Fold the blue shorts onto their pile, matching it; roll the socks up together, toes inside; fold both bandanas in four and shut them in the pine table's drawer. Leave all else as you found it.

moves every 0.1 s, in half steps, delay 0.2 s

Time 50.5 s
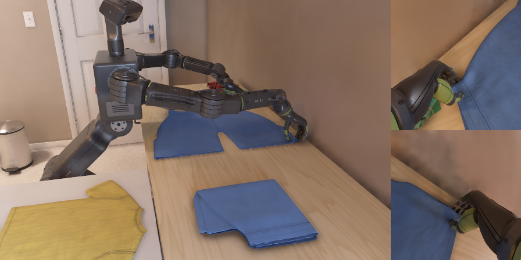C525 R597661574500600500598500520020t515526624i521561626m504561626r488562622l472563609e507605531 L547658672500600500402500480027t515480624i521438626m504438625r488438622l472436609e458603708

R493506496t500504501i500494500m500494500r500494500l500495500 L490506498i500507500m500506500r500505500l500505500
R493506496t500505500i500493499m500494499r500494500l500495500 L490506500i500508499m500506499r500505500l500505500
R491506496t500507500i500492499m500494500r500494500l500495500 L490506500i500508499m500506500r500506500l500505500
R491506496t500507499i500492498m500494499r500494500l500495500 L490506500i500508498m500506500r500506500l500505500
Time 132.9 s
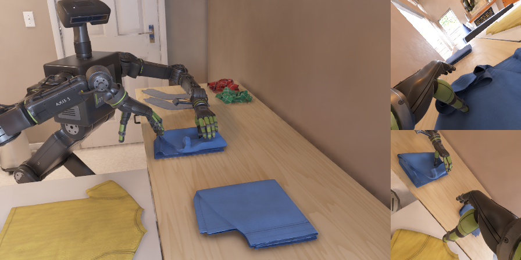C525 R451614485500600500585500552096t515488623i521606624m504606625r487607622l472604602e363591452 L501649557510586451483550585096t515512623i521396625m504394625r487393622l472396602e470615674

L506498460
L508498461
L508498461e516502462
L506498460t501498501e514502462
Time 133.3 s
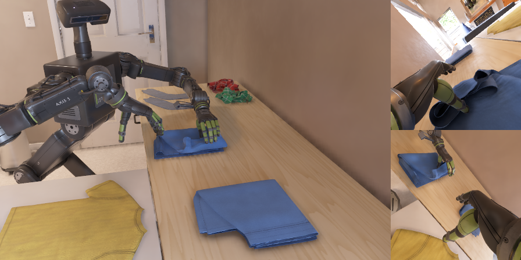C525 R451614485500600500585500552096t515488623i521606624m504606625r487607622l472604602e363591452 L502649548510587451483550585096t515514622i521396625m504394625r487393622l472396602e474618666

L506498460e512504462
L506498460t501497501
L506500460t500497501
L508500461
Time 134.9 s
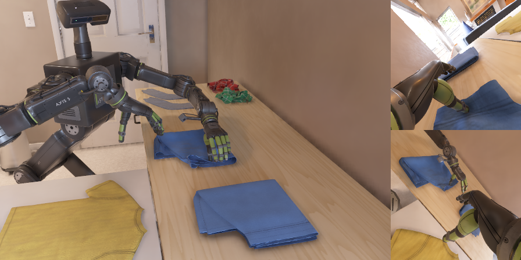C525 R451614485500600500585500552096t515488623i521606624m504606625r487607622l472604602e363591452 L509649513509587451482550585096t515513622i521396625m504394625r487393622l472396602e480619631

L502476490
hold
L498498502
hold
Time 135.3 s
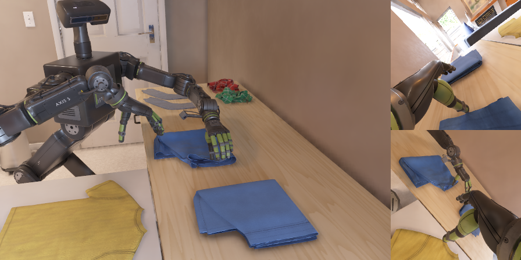C525 R451614485500600500585500552096t515488623i521606624m504606625r487607622l472604602e363591452 L510645509509587451482550585096t515512623i521396625m504394625r487393622l472396602e480616625

hold
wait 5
L494466519508500502500
L488438536518500502500
L485428552520500502500
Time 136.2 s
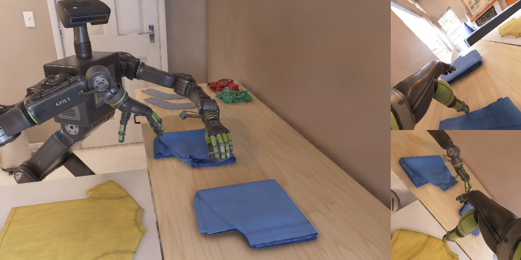C525 R451614485500600500585500552096t515488623i521606624m504606625r487607622l472604602e363591452 L510645509509587451482549585096t515512623i521396625m504394625r487393622l472396602e480616625

L481442561520500504500
L480454567520500504500
L477464573520500504500e506454550
L476478577517500506500
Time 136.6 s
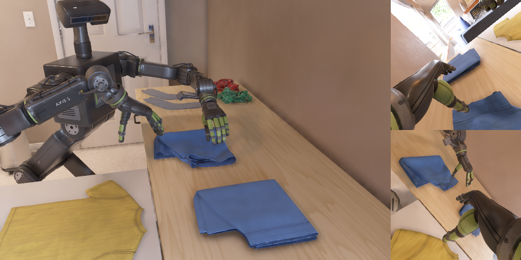C525 R451614485500600500585500552096t515488623i521606624m504606625r487607622l472604602e363591452 L507632521508593464481536591096t515512623i521395625m504394625r487393622l472396602e483605633

L475488579515500505500
L475494581512500502500
L477496581510500502500
L477498581509502504500
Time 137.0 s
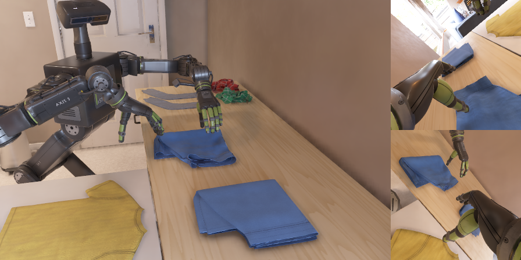C525 R451614485500600500585500552096t515488623i521606624m504606625r487607622l472604602e363591452 L501628537505597476480525595096t515512623i521395625m504394625r487393622l472396602e484598644

L475498581507502504500
L475498583508500502500
L475498583508500502500
L477496581508500502500e472488566
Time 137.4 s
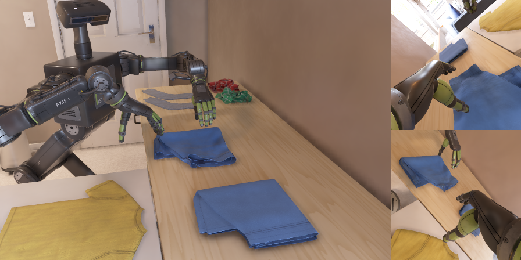C525 R451614485500600500585500552096t515488623i521606624m504606625r487607622l472604602e363591452 L496628555504598482480519596096t515512623i521395625m504394625r487393622l472396602e481597659

L477498581507500504500e468488565
L477498581505500503500e461492568
L475498581506500501500
L475498581506502501500
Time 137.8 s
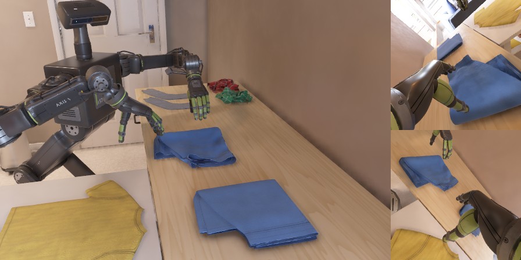C525 R451614485500600500585500552096t515488623i521606624m504606625r487607622l472604602e364592452 L491628572503599487480513597096t515512623i521395625m504394625r487393622l472396602e474595674

L476500575505502503500
L486498548
L494498517502500500500
L500498502
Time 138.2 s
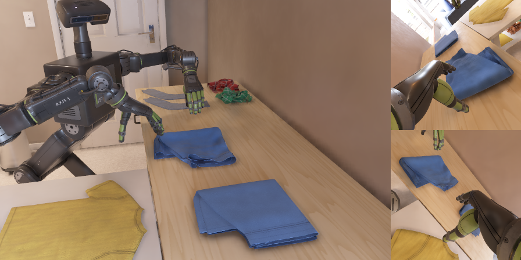C525 R451614485500600500585500552096t515488623i521606624m504606625r487607622l472604602e363591452 L486628589502600491480509598096t515512623i521395625m504394625r487393622l472396602e464594688

hold
hold
hold
hold
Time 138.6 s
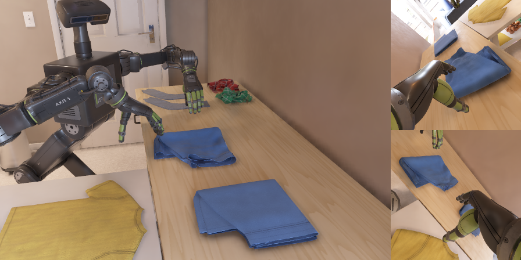C525 R451614485500600500585500552096t515488623i521606624m504606625r487607622l472604602e363591452 L486628589502600491480509598096t515512623i521395625m504394625r487393622l472396602e463594689

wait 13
L498514498t500496502i500503501m500502500r500503500l500501501
L499528496t500482502i500512501m500512500r500512500l501508504
L497534493498500500500
L498532491i500510499m500511500r500510499l501510505
L497534493i500509500m500512500r500511499l500506502
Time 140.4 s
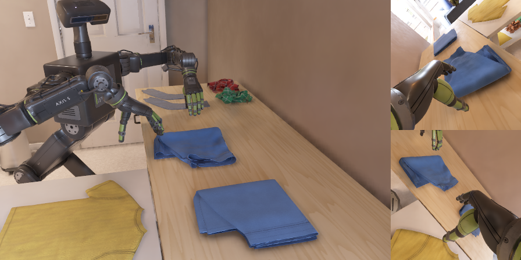C525 R451614485500600500585500552096t515488623i521606624m504606625r487607622l472604602e363591452 L486632589502600492480509598092t515507624i521401626m504398626r487398622l472398604e463595689

L497534493t500496500i500504500m500505500r500510500l499505502
L497534493i500504500m500505500r500506500l499505501
L497534493t500496500i500500499m500500499
L499534494498498500500t501487499i500505500m500503499
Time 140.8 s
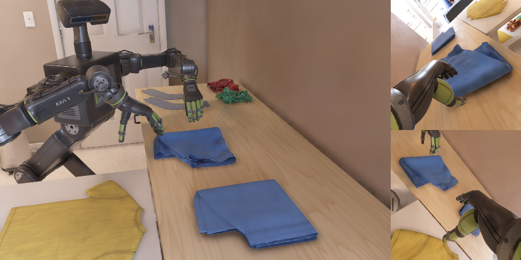C525 R451614485500600500585500552096t515488623i521606624m504606625r487607622l472604602e363591452 L486639587502600491480510598066t515494625i521413626m504413626r487413621l473410609e464598688

L499534494t500497500i500502500m500502500
L497534493t500503500i500501500
L498534491e506508493
L498534491i500499500
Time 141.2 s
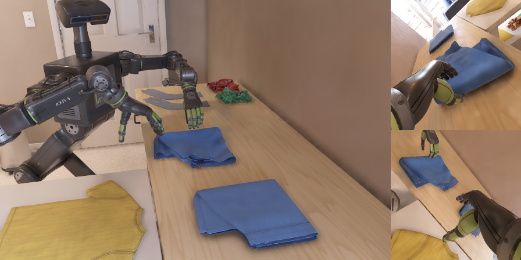C525 R451614485500600500585500552096t515488623i521606624m504606625r487607622l472604602e363591452 L486647585502599490479510597053t515484624i521417625m504415625r487415621l472414609e464602687

L497530493498500500500
L496518497
hold
hold
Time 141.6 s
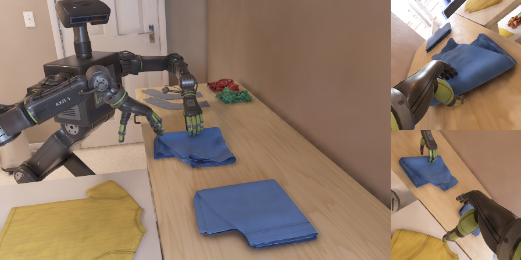C525 R451614485500600500585500552096t515488623i521606624m504606625r487607622l472604602e363591452 L486654583502599489480511597060t515491625i521416625m504415625r487415621l472413609e465604685

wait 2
L500500502
L500504500
L500506500
L500506500
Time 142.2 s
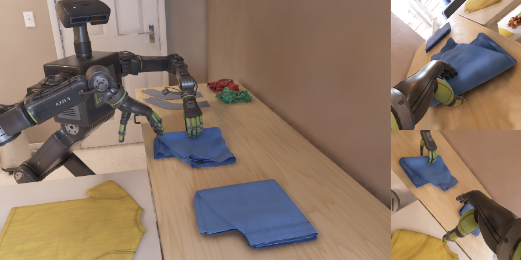C525 R451614485500600500585500552096t515488623i521606624m504606625r487607622l472604602e363591452 L486655583502599489480511597060t515491625i521416625m504415625r487415621l472413609e465605685

L500506502
L498506502
L498506502
L498506500
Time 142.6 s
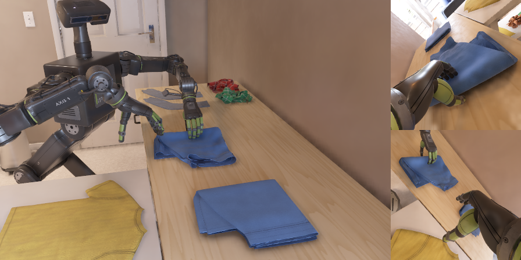C525 R451614485500600500585500552096t515488623i521606624m504606625r487607622l472604602e363591452 L486656583502599489480511597060t515491625i521416625m504416625r487415621l472413609e465605685

L500506500
L500506500
hold
L500506502
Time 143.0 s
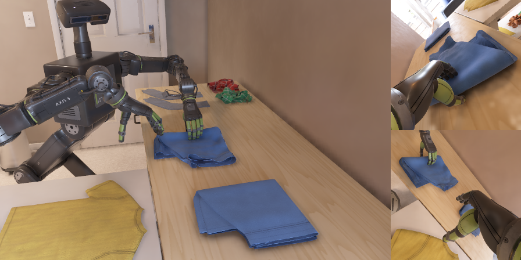C525 R451614485500600500585500552096t515488623i521606624m504606625r487607622l472604602e363591452 L486658582502599489479512597060t515491625i521416625m504416625r487415621l472413609e465606685

hold
hold
Lm499499501
hold
Lt500499500i500499500
Lm500498500
hold
Li501499500
hold
hold
hold
hold
Lm500498501
Lt499499500
hold
hold
Li499500500
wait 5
Li501500500
Lm499498500
hold
hold
hold
Lm500498501
Lt500500499
hold
hold
Lt500493500i500505500m500504500r500505500l500505500
L498504498500502500500t500493501m500505500
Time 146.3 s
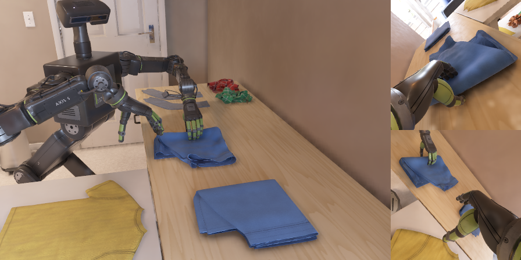C525 R451613485500600500585500552096t515488623i521606624m504606625r487607622l472604602e363591452 L486658582502599488479512597061t515491624i521416625m504415625r487415621l472413609e465606685

L501504496t500494501i500505500m500505500r500505500l500504500
L501504496500500500500t500496500i500505500m500505500r500505500l500504500
L501506496498500500500t500496500i500505500m500505500r500505500l500504500
L498506498496500499500t500496500i500505500m500505500r500505500l500504500
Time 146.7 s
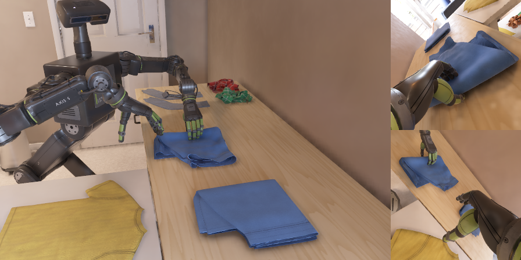C525 R451614485500600500585500552096t515488623i521606624m504606625r487607622l472604602e363591452 L486658581503599488480512597051t515486624i521420625m504420625r487420621l472419609e465606684

L498506498496500499500t500496500i500505500m500505500r500505500l500504500
L501508496496500499500i500505500m500505500r500505500l501505500
L501506496494500499500t500495500i500505500m500505500r500505500l501505500
L501506496494500501500i500505500m500505500r500505500l500505500
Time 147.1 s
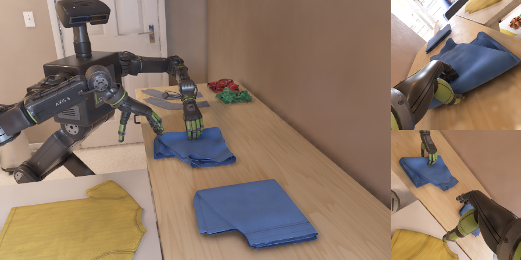C525 R451613485500600500585500552096t515488623i521606624m504606625r487607622l472604602e363591452 L486658580504599485480515597044t515485624i521425625m504426625r487426621l472424609e465606684

L501506496494500501500i500505500m500505500r500505500l500504500
L501506496492500498500t500494500i500505500m500505500r500505500l500505500
L501506496492500498500t500499500i500505500m500505500r500505500l500505500
L501506496492500498500i500506500m500505500r500505500l500505500
